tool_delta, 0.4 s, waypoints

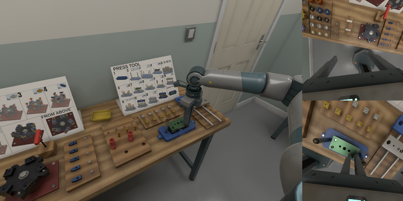R 190 531 523, 0 100 0, 68 0 73, 14. L -501 293 64, 0 100 0, 68 0 74, 128. Base. Camera 1418, 0 61 79, 100 0 0

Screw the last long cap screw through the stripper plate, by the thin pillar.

R501500499500500504486 L500500500 B500500500
